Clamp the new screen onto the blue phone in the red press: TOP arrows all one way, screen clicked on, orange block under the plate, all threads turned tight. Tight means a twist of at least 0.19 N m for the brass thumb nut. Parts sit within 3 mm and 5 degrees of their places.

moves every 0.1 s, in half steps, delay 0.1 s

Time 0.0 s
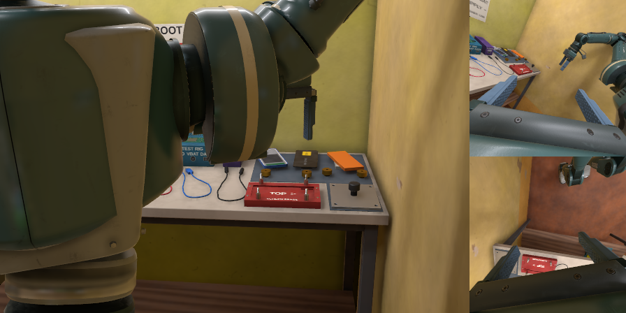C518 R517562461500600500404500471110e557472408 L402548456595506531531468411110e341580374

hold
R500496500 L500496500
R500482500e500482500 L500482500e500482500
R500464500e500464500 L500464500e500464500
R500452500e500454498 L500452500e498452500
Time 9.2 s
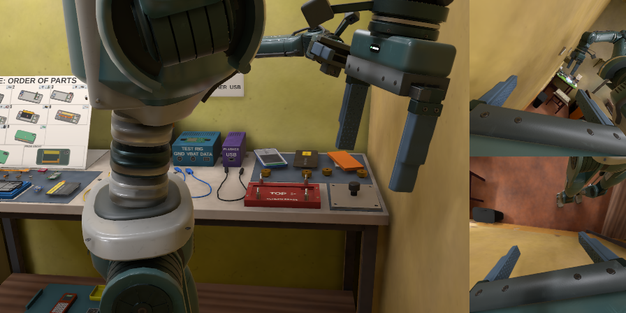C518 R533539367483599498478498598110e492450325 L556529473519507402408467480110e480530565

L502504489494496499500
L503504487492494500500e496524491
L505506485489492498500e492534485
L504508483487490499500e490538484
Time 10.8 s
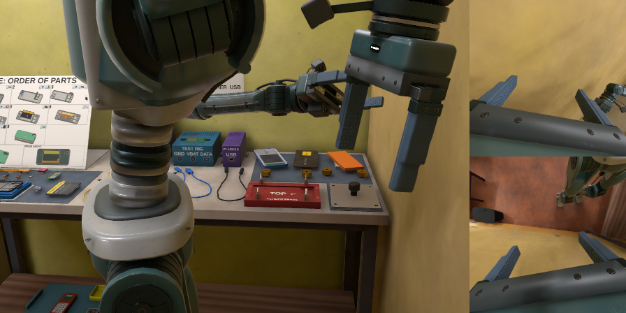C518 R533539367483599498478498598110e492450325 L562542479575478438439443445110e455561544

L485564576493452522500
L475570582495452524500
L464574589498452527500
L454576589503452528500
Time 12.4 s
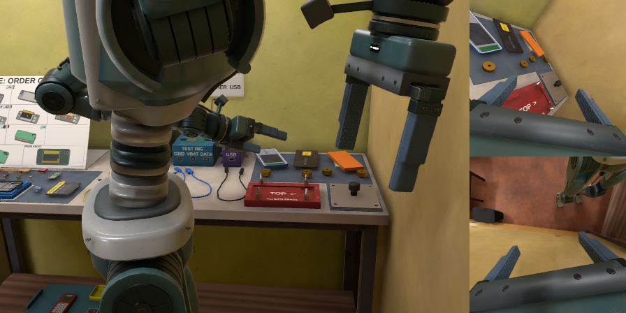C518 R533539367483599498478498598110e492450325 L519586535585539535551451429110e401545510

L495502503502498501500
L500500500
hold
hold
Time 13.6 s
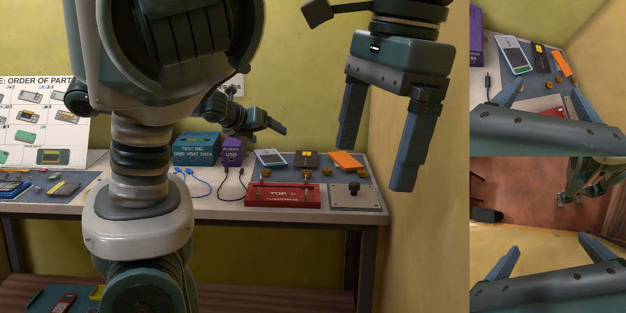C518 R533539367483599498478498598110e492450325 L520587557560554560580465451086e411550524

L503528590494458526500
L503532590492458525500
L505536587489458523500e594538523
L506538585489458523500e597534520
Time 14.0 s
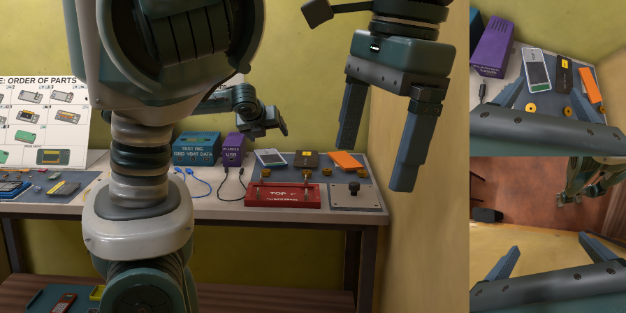C518 R533539367483599498478498598110e492450325 L521594576529566569596480479086e428559533

L506546583487460522500
L504550577486462520500
L503554563487468515500
L503552547490476511500
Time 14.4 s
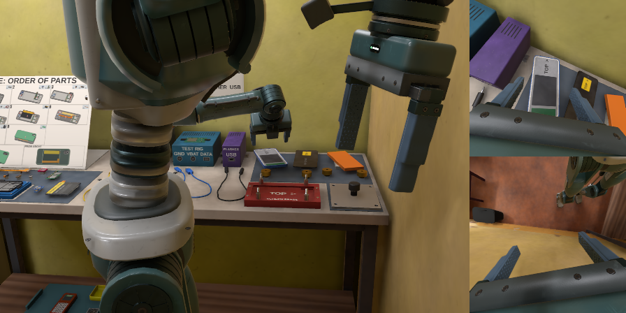C518 R533539367483599498478498598110e492450325 L522604593498575566599495509086e449565537

L502544526493486506500
L501530512
L499516504
hold
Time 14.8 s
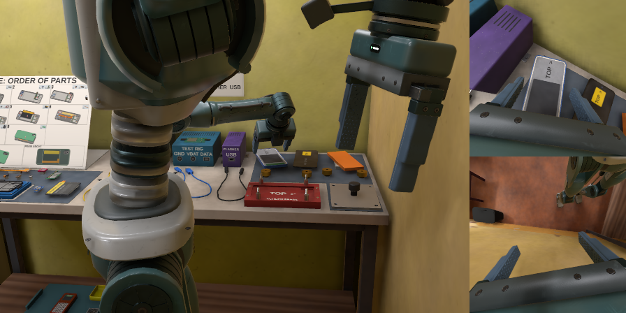C518 R533539367483599498478498598110e492450325 L522613598490577563598499517086e458566538

hold
hold
L500508500500500502500
L500516500
L500516500
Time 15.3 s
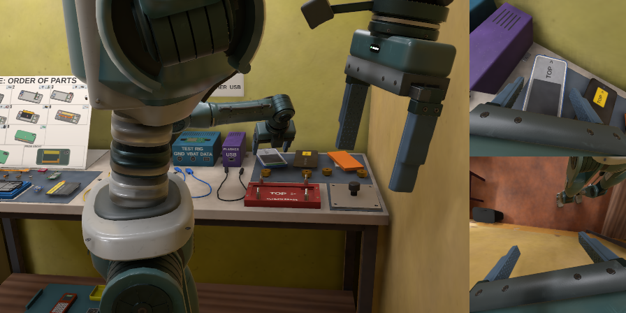C518 R533539367483599498478498598110e492450325 L522614598489577563598500517086e458566538

L500510500
hold
hold
L500500500500500500483
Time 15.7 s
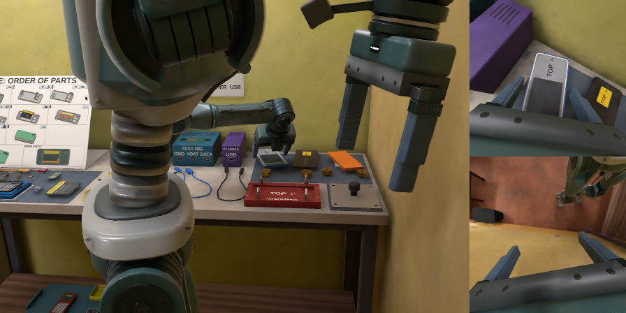C518 R533539367483599498478498598110e492450325 L522616598489577563598500517086e459566538

hold
hold
hold
hold
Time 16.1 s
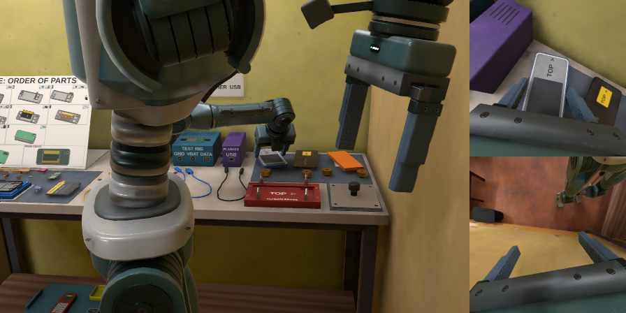C518 R533539367483599498478498598110e492450325 L522616598489577563598500517074e459566538

hold
L501490496500506500494
L503478487500512500500
L505468470502526500500
L507466451500540500500
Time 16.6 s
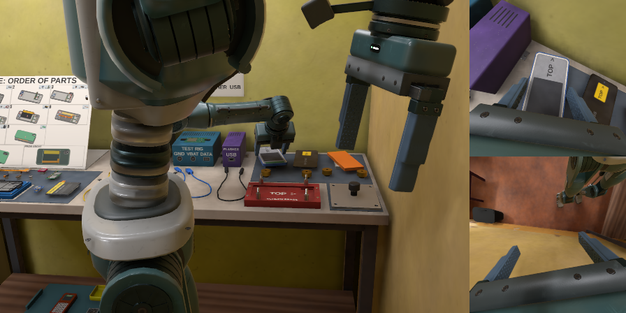C518 R533539367483599498478498598110e492450325 L523613596493577563599500511074e457566538

L508470438500550500500e428484501
L509476434500554500500
L510484430500556500500
L510484430500558500500
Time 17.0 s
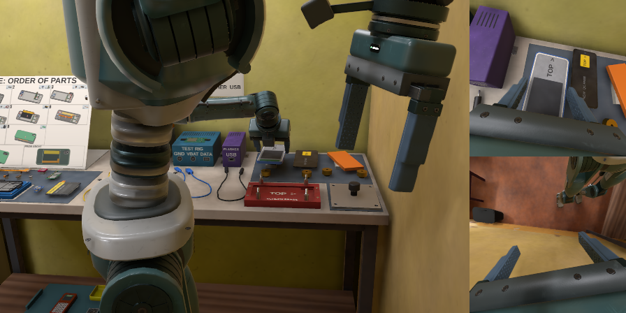C518 R533539367483599498478498598110e492450325 L524607583517577562597500475074e443562539

L507488428500558500500
L507490428500556500500
L508490424500558500500e457456519
L508490424500558498500
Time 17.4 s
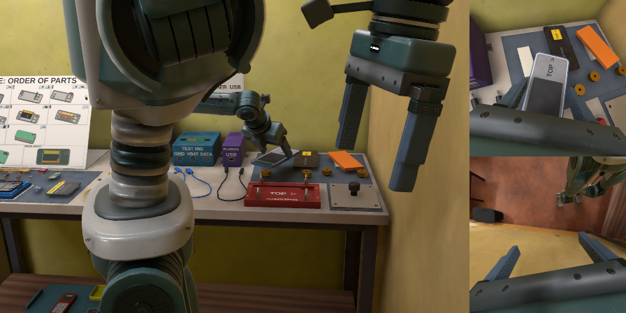C518 R533539367483599498478498598110e492450325 L526605568541577550578500437074e431553543

L505492427500556498500
L505494425500556500500
L505494425500556500500
L504496423500558500500
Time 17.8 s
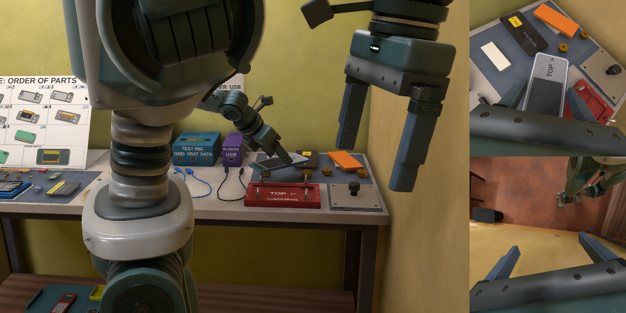C518 R533539367483599498478498598110e492450325 L528603552558576529546499411074e425543549

L502496423500556500500
L503498425502556500500e523452538
L503498436500548500500e526462533
L500500447500540500500e530466530
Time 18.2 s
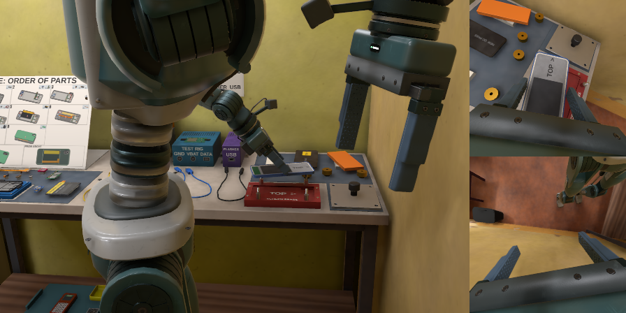C518 R533539367483599498478498598110e492450325 L528603536565576504506499400074e428531557

L499502463500528500500
L499502478500518500500
L500500490
hold
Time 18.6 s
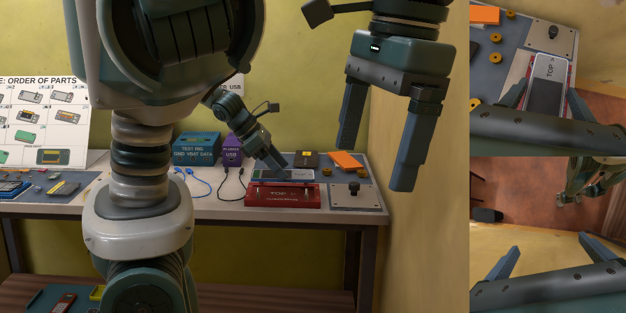C518 R533539367483599498478498598110e492450325 L528604528564576491488499401074e433526562

hold
hold
L500510500
L498522499502500500500
L498530499504500501500
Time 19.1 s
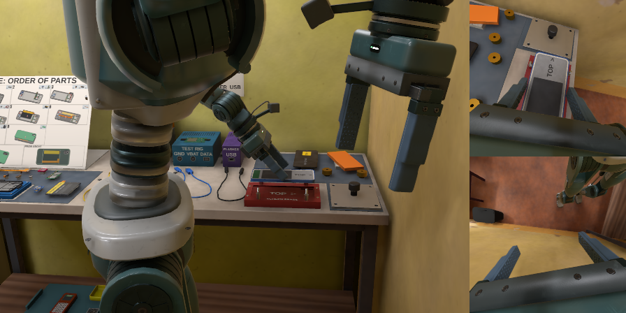C518 R533539367483599498478498598110e492450325 L528605528564576491488499401074e433528561

L498530500506500501500
L500526500504500501500
L500522500504500501500
L500516500
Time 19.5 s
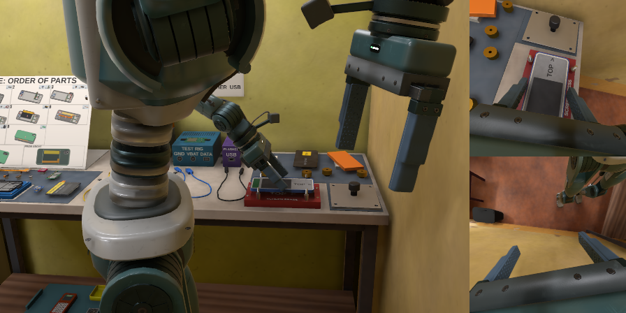C518 R533539367483599498478498598110e492450325 L528611528564577494488502401074e433533559

L500512498
L501504496
L503500495
L503500497496500499500
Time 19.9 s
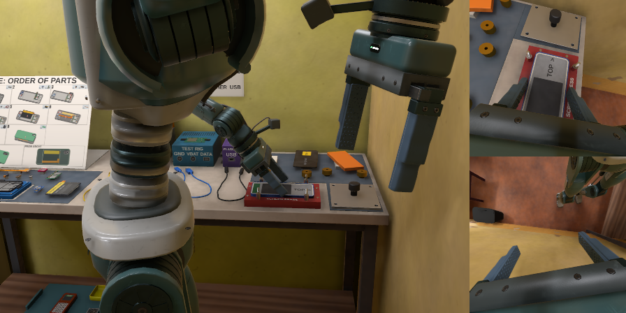C518 R533539367483599498478498598110e492450325 L528613528563577495488503401074e433535558

L500504500493500498500
L500504500493500498500
L498504500496500499500
hold
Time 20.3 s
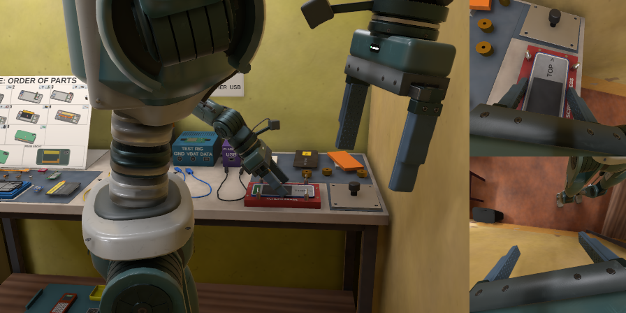C518 R533539367483599498478498598110e492450325 L528614528564576492488500401074e433535558

L498500500
hold
hold
L500500500500500500510
L500500500500500500508
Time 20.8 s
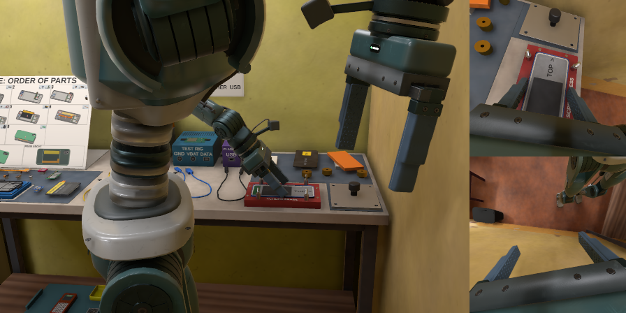C518 R533539367483599498478498598110e492450325 L528614528564576491488499401074e433535558

hold
hold
hold
hold
L504488507
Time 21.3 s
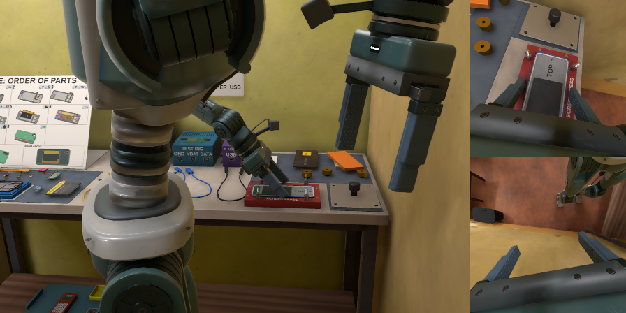C518 R533539367483599498478498598110e492450325 L528614528564576491487499401082e433535558

L509476520500498500500
L520472551500490500500e512472518
L533474578500478500500e512478516
L539482595500464500500e509504502
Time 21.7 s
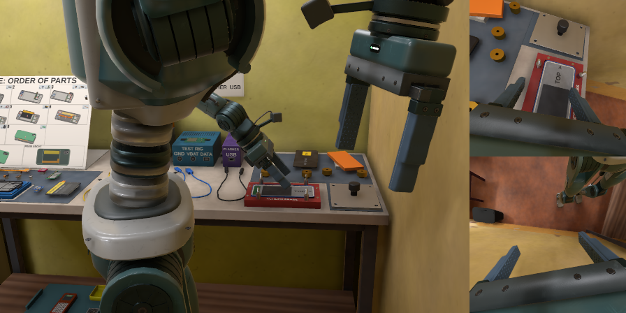C518 R533539367483599498478498598110e492450325 L532609537565576496495499400082e436530562

L538490598500452498500
L535496592500444498500
L531500587500444500500
L528502584500442500500
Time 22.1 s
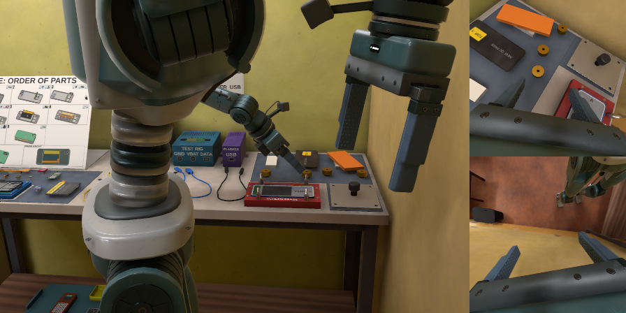C518 R533539367483599498478498598110e492450325 L539608555563576517527499404082e436536559

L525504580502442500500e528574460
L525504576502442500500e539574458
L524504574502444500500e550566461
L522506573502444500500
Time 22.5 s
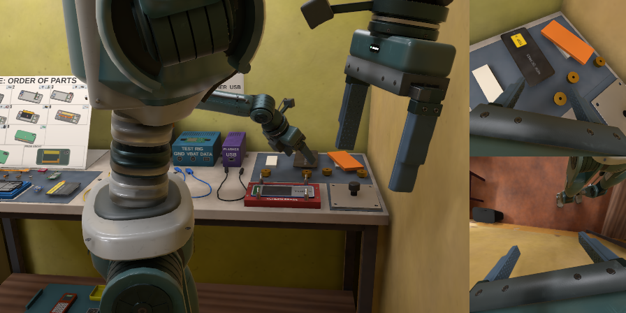C518 R533539367483599498478498598110e492450325 L544609572550576541564499423082e442550551

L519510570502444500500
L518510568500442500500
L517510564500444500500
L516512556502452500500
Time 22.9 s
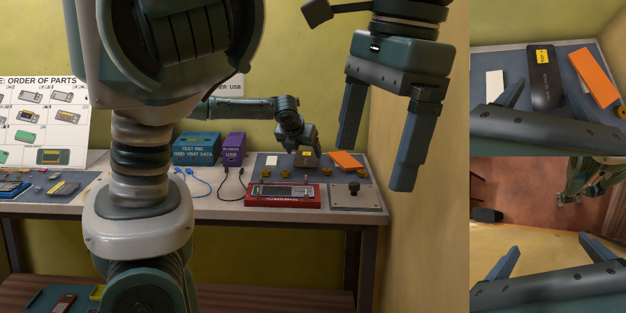C518 R533539367483599498478498598110e492450325 L548611587530576558589499455082e456560545

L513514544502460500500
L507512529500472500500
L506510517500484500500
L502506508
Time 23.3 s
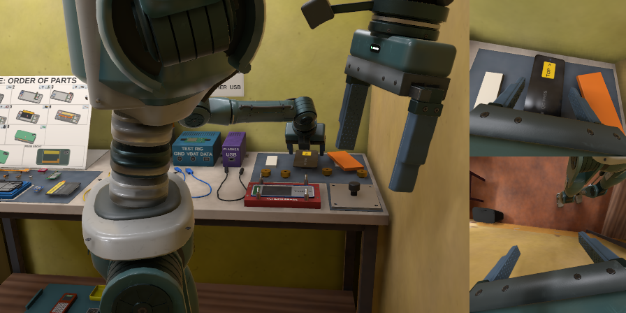C518 R533539367483599498478498598110e492450325 L551615595513576564598499481082e472563541

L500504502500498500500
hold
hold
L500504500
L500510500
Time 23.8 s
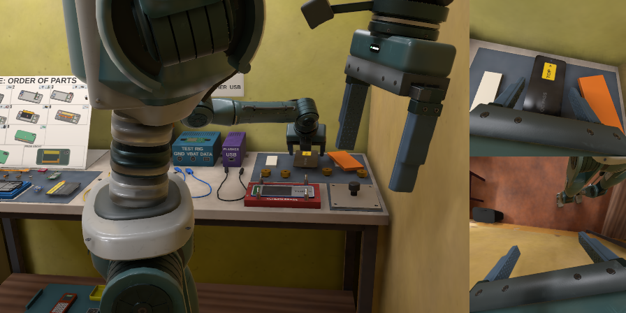C518 R533539367483599498478498598110e492450325 L551615595512576564598499482082e473563541

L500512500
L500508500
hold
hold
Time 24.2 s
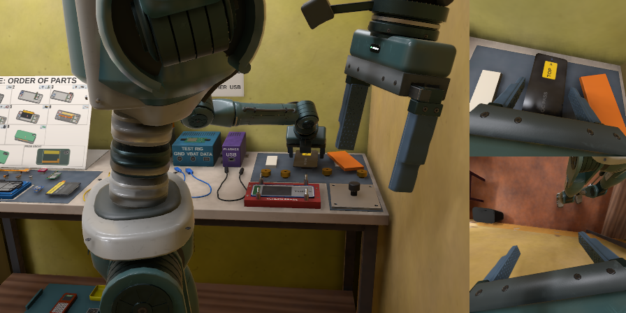C518 R533539367483599498478498598110e492450325 L551617596512576564598499482082e473564540

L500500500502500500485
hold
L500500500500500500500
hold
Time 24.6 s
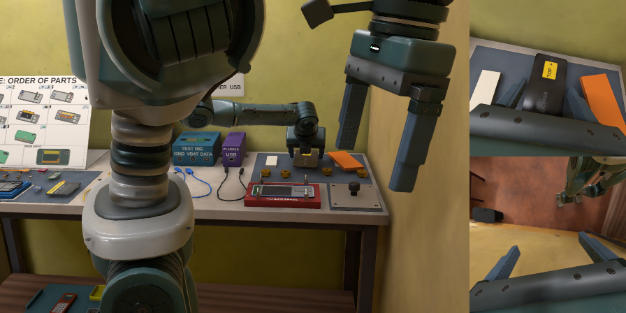C518 R533539367483599498478498598110e492450325 L551617596513575564598499481072e473564540

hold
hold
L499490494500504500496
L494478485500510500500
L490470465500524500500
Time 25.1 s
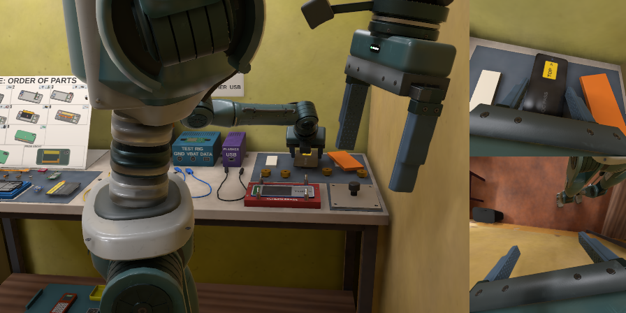C518 R533539367483599498478498598110e492450325 L551617595513576564598499481070e472564540

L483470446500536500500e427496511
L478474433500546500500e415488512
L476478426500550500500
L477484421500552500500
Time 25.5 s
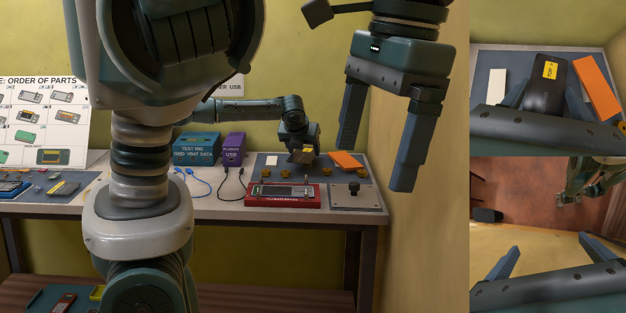C518 R533539367483599498478498598110e492450325 L547610585528575559591499458070e458562543

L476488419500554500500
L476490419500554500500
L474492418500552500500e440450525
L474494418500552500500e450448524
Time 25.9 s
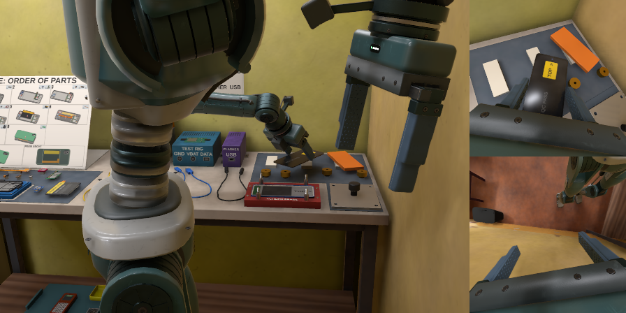C518 R533539367483599498478498598110e492450325 L542607568549575545568499427070e442553548

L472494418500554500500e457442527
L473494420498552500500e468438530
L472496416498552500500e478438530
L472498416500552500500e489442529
